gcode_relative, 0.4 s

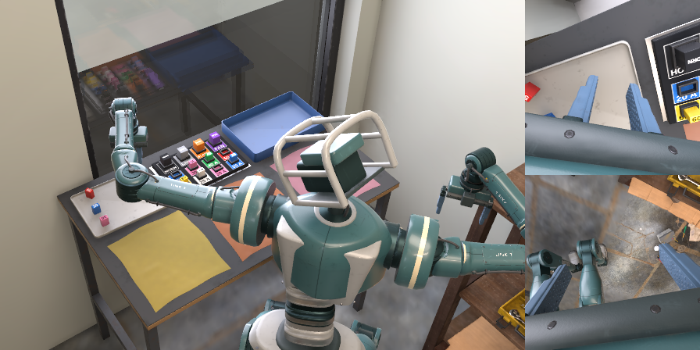R 327 -321 153, 0 0 -100, -1 -100 0, 110. L 281 687 91, 1 0 -100, 35 -93 1, 37. Base. Camera -1021 -112 1493, 69 19 -70, 30 -95 3

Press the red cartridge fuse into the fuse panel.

T2 G91 G1 X-50.8 Y42.9 Z-0.5 A-0.2 B-0.1 C-12.1 S36.7
